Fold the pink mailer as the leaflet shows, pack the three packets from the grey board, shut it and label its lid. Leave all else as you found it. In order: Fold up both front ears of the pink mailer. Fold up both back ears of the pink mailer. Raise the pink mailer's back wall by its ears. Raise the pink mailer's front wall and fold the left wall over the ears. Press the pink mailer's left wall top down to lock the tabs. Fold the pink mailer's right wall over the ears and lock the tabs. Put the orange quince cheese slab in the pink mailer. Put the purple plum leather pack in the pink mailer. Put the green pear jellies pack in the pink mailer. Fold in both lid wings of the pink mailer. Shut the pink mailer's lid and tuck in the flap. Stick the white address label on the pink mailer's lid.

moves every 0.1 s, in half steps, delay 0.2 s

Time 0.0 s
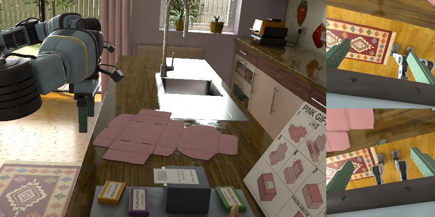C519 R456592479500600500504500400110e436547406 L436593584500600500504500400110e371552621

hold
R500494500 L500494500e504506501
R500478500e499504504 L501480498e506510502
R500460500e500506507 L501464498498500499500e512510500
R500468500e498500506 L499468497e510508499
R500478500e498492503 L498478499e507502500
R500488500e496492502 L500486500e503498499
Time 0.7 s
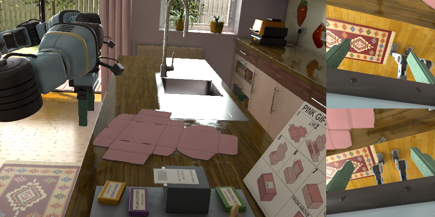C519 R456586479500600500504500400110e436547406 L436588584501600499504499400110e372553621

R500478500e496486502 L500478500e505496496
R500466500e495478504 L500468500e508494496
R500470500e495478504 L500472500e508494496
Re498492503 L500488500499500502500e509510494
R500500500 L500500500e508516496
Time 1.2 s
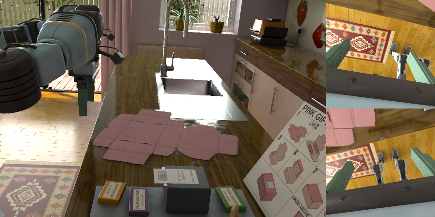C519 R456579479500600500504500400110e435543407 L436581584501600500504500400110e374553620

hold
hold
hold
hold
B501502500
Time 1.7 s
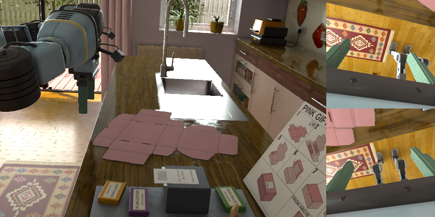C519 R456579479500600500504500400110e435543408 L436580584500600499504499400110e375555619

B503506500
B506512500
B508518501
B510523501
B512526501
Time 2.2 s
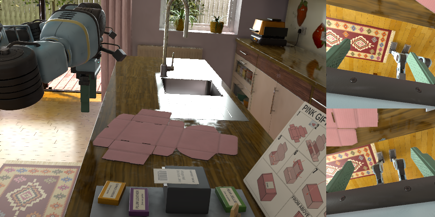C519 R457578482500600500504500400110e436543410 L437580587500600500504500400110e376555622

B514530501
B515533501
B516535501
B517536501
B517536501
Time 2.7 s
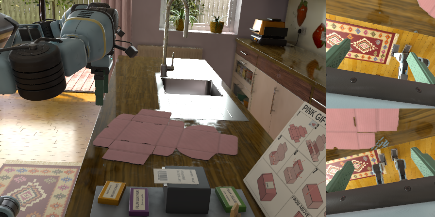C519 R464579499500600500504500400110e443543426 L444580604500600500504500400110e382554637

B517536501
B516535501
B515533501
B514530501
B513527501
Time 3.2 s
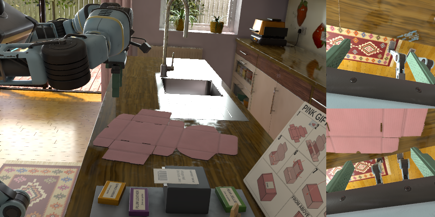C519 R472579519500600500504500400110e451543446 L452580624500600499505499400110e390554657

B511523501
B508518501
B506513501
B504508500
hold
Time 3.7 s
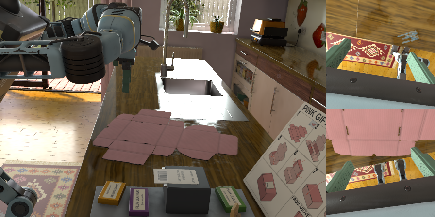C519 R478579533500600500505500400110e457543460 L457580637500600499505499400110e395555671

hold
hold
hold
hold
hold
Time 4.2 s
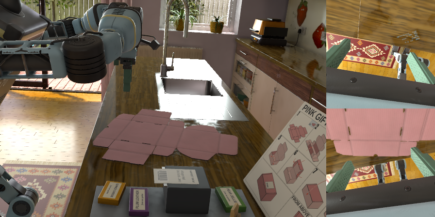C519 R478578534500600500505500400110e458543462 L457580638500600499505499400110e396555673

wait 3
R498500503502502501500
R492502509505504503500
R488502514510506507500e501500498
R483500518513510509500e501496496
R478500522514514512500e498496489
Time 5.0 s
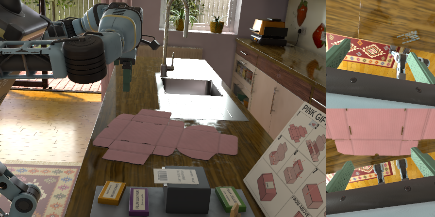C519 R477579535499600502503502400110e458543462 L457580638500600499505499400110e396554673

R474498528517516514500e498498489
R468498534521518519500e500502493
R463494538522522525500e499502490
R459486540523526527500e499502487
R457480543525530531500e498502484
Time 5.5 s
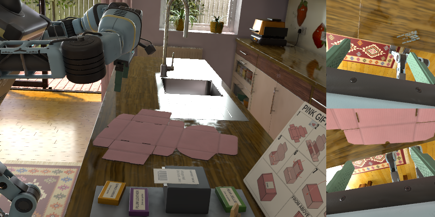C519 R471579541488598517489516402110e458543460 L457580638500600499505499400110e396555673

R455474545525534538500e498500484
R454464546526536544500e496496481
R454458546524540550500e496500478
R458448544522542556500e498502482
R463444545521544562500e497506479
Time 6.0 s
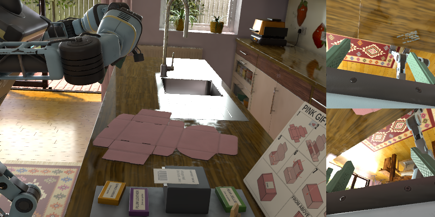C519 R459572553467583545454527415110e458542456 L457580638500600499505499400110e396554673

R472430541519548568500e495502475
R480420540517548574500e496502478
R494422534515548582500e496504478
R509422530511548587500e496506478
R525420524510548593500e493502474
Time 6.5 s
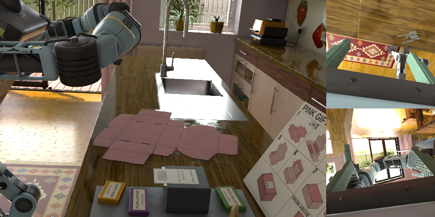C519 R450555565454547575414498448110e457542451 L457580638500600499505499400110e396554673

R539428517508548599500e494502477
R554438510506546603500e494504477
R568452503505546607500e492504473
R578468495504546609500
R585486488504546612500
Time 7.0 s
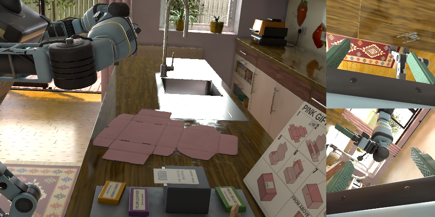C519 R458536571471505596434427483110e455543444 L457580638500600499505499400110e396555673

R588510480505544614500
R589528471505544614500
R583548462503546610500
R576566455504548609500
R563582449503550606500
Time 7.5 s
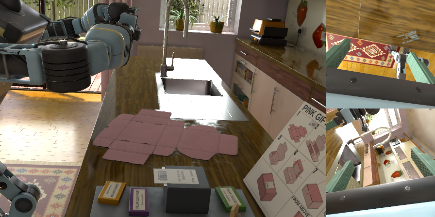C519 R481534567517494598527404490110e453543438 L457580638500600499505499400110e395554673

R550596440503552603500e492500480
R533602433501552599500e490490479
R516608426498554593500e491492482
R499608422496554589500e491496484
R483606421493554582500e491498482
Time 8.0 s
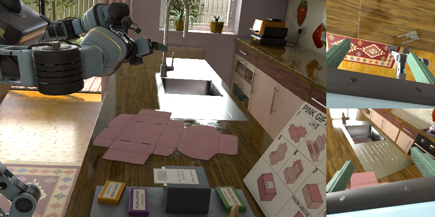C519 R496557551552528581584466458110e450543432 L457580638500600499505499400110e396555673

R469598421490554575500e491494484
R457592420487554569500e493498488
R450582420486552563500e493502488
R443570423484548557500e493500488
R441554426483544551500e492492487
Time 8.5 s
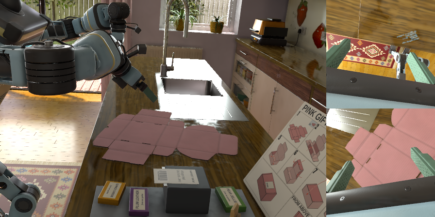C519 R491585530548572550556519419110e448542427 L457580638500600499505499400110e395554673

R438546431480540547500e493496488
R440538435480536540500
R443530442481532535500
R449520451482528531500
R454516457483524525500
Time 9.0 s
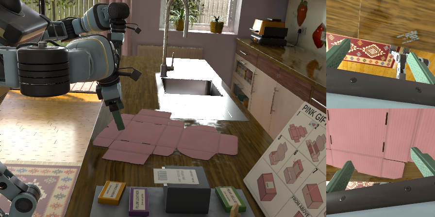C519 R474600510523595521509520402110e446542424 L457580638500600499505499400110e396554673

R461512462484520520500
R468506469487516515500
R474504478489512512500
R483502486493508510500
R491502492497504505500
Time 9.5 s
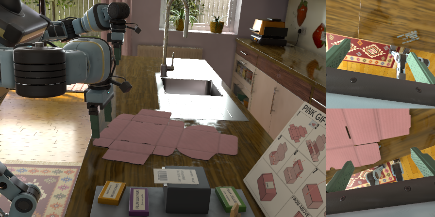C519 R462604499504600504485504401110e445542422 L457580638500600499505499400110e396554673

hold
hold
R500500500500500500460 L502504494500500500460
R502504501500500500460 L513520463500504500460
R502508501500500500460 L526538429500510500460e549518480
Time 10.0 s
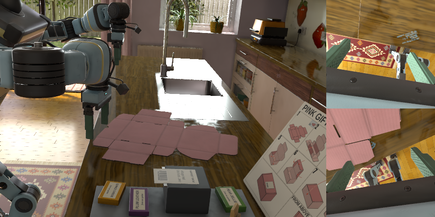C519 R460604497500600500480500402110e444542421 L457580638500600499505499400110e396554673

R500510500500500500460 L533548411500512500460e562516472
R500510500500500500460 L533548409500512500460e566518467
R500510500500500500460 L531546410500512500460e565512464
R500510500500500500460 L531546410500512500460e567512458
R500510500500500500469 L533546411501512498467
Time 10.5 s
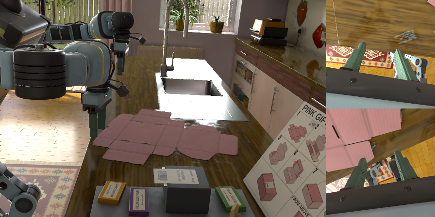C519 R460605497500600500480500402053e445543422 L463588623500600500498500400055e408558667

R500510500 L531548410500512500500
R500508500 L531548410498512499500
R500506500 L529546414498512499500
R500504500 L525538427500508500500
L520530446500506500500
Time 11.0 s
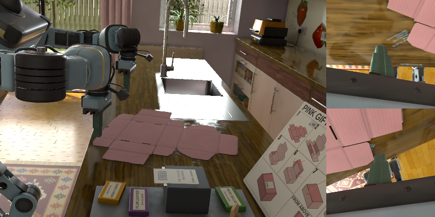C519 R460608497500600500480500402000e445545422 L473602597500600500486500401000e426565654

L510516471
hold
L500500500
hold
E498500
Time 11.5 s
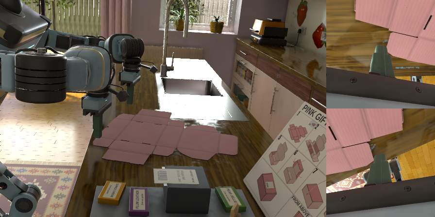C519 R460609497500600500480500402000e445545422 L477609585499600500481500402000e433569645

E483498
E454494
E420490
E390486
E374484
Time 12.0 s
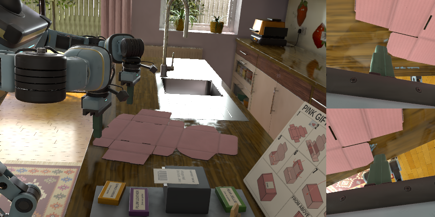C519 R460609497500600500480500402000e445545422 L477609585500600500481500402000e433569645

E372484
E388486
E417489
hold
hold
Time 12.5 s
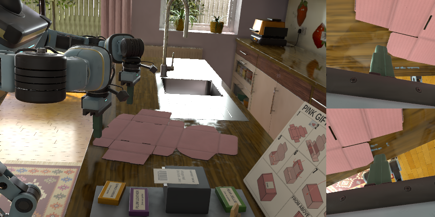C519 R460609497500600500480500402000e445545422 L477609585500600500481500402000e433569645

hold
hold
hold
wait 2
R505536503 L506530500499502498500
R507568504 L510556499e495518497
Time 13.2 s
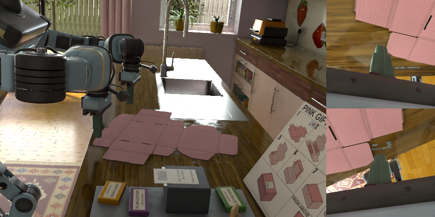C519 R460609497500600500480500402000e445545422 L477609585500600500481500402000e433569645

R505564503 L508556500e497516497
R504538501 L504536499
R500522500 L499522498
R500524500 L500518500
R500526500
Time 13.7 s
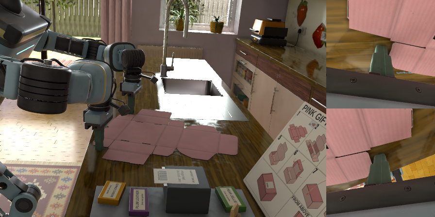C519 R461619497500600500480500402000e446551423 L479619585501600500480500402000e432572645

L500520500
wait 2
R497516505 L498512494
R497508511 L497506488
R497506519 L495504481
R499506527e512498522 L493504475
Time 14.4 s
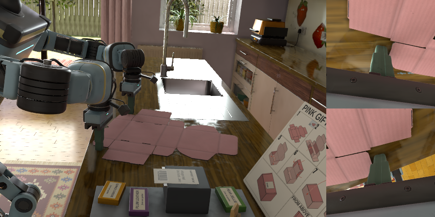C519 R461619497500600499480499402000e446551424 L479619585501600501480501402000e432572644

R501506520
R502506514 L497504490
hold
hold
R518506499504486499500 L475504484498488501500
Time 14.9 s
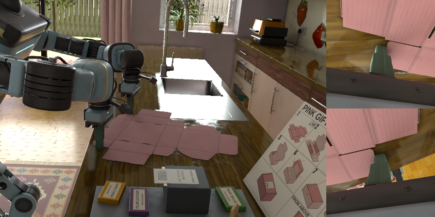C519 R461619500499600498480498402000e448550426 L478619582501600501481501402000e433572643

R534506487504472499500 L454504475496474501500
R548506477503468497500 L445504465496470501500
R549502475504470499500 L448502460496472501500
R533490485504482499500 L467490467495484503500
R515474500 L486474477
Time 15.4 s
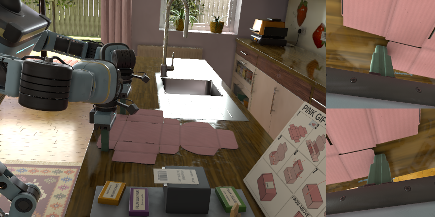C519 R467619496499600498499498400000e446550424 L470619580502600503499503400000e432574644

R503452520 L498450478e519472493
R498444525506500498500e504470507 L497442474494500500500e523454492
R499474496518500499500 L498452484487500499500e504464509
R501514465529500501500 L498472494479502499500e484488525
R501538465535500501500 L500488469473500501500e488508511
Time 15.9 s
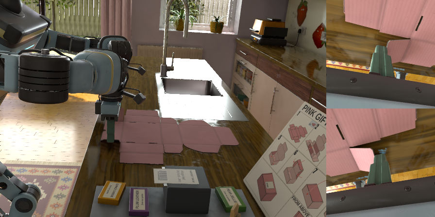C519 R470610496500600501505501400000e446546424 L467609574501600500504500400000e435569642

R500536492533500502500 L501498432471500501500
R501524502521500501500 L504510420475500500500
L504522431481500499500
L502538444489500499500e506540469
L499550457496500499500
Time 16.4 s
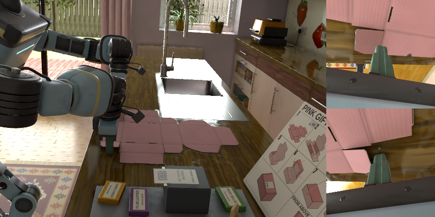C519 R470618491499597525504525403000e435553410 L468608561501597478504478403000e435571641

L500548475
L500536492
L499518498
L500510500
R502502499
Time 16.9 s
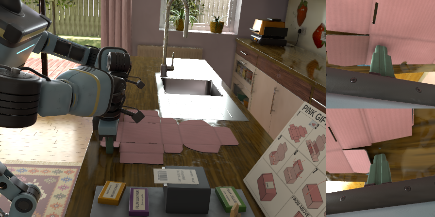C519 R470618491499597525504525403000e435553410 L468618554502597474503474403000e435579635

hold
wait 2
R501506512500498500500
R501506527
R499486529500498500500
R499462529
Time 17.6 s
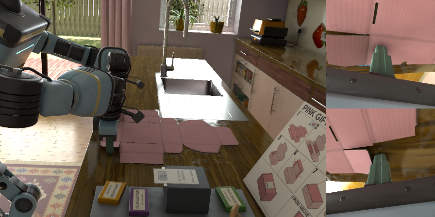C519 R470618493499597525505525403000e436553411 L468618554502597475503474403000e435579635

R499454544
R497458559
R496474569e535486545
R497488569e536488550
R498508563
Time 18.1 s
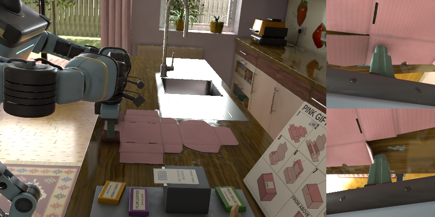C519 R469609503499597525506525403000e441550417 L468618554502597475503474403000e435579635

R498526554
R499536542
R498542532
R499542519
R500536508 L499504504
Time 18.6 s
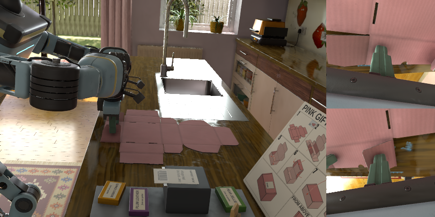C519 R468614518499597525506525403000e449551429 L468618554502597474503474403000e435580635

R501522502 L499484521500498500500
R501518502 L497462544
L498454571
L498466585
L499480591
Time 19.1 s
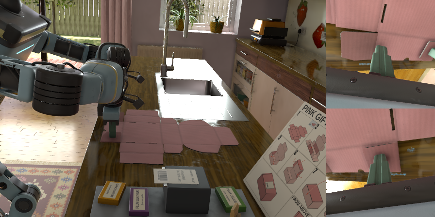C519 R468618520499597525506525403000e450554432 L467613560502597474504474403000e434578639

L498492587
L499512566
L499530537e472498526
L502544508
L503546489
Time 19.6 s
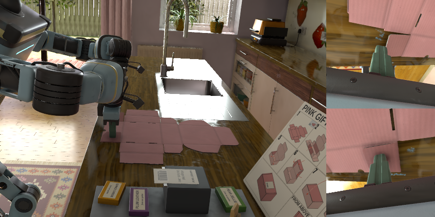C519 R468618520499597525506525403000e450554432 L466611580502597474504474404000e422573654

L504530474
L504508468
L503482470
L504460474
L504454460498500501500
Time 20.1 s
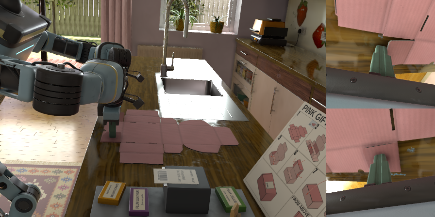C519 R468618520499597525506525403000e450554432 L466618576502597475505475403000e423576652

L504460445
L504472435
L503486433
L504508437
L504526445
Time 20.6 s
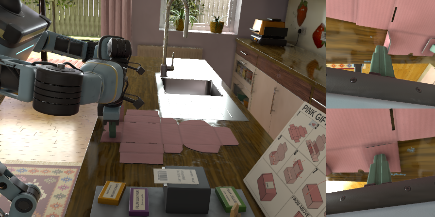C519 R468618520499597525506525403000e450554432 L467608565502597474505474403000e431574644

L504536460e513514470
L503540470e507514480
L501536481
L502530491
L501516498
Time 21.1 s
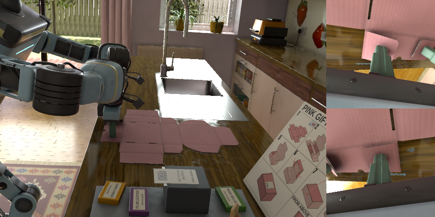C519 R468618520499597525506525403000e450554432 L468615552502597474505474403000e437578634

L502508499
hold
hold
R501484487496500501500e499480496 L502478514506500500500
R503454470488500501500 L500452533513500501500
R506440445479500497500 L499442558521500501500
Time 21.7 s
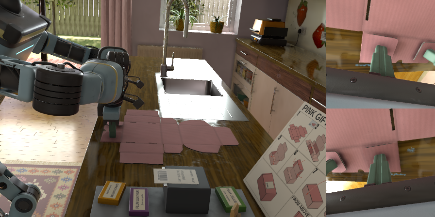C519 R468618520499597525506525403000e450554432 L467617551502597475505475403000e437580633

R507452426473500499500 L501454576527500501500
R534476425479500499500 L529478577521500501500
R564500438489500499500 L559502567511500501500
R585512453494500500500e500500500 L580514553507500502500
R591516470e508502516 L586516537506500500500
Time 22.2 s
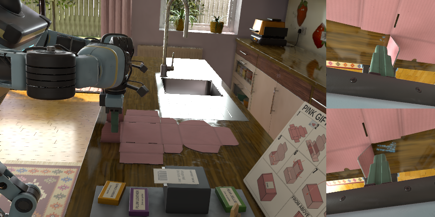C519 R474607503500600508506508400000e448545428 L471606568501600492505492400000e438570638

R594518479496500499500e516508531 L590518528506500498500
R595520483494500500500e522510544 L595520525504500499500
R595522485494500500500 L595522523504502499500
R596518487495500497500 L595520523506502498500
R593520486495500497500 L593520523506500498500
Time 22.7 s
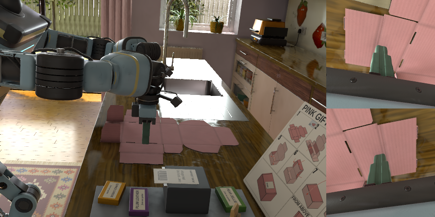C519 R498612496499600503506503400000e451547433 L495611578500600496505496400000e441568633

R588520487496500499500 L588520520504500499500
R556526493 L556526510
R521528503 L521528501501500498500
R502522508 L502522493
R499512511 L499512490
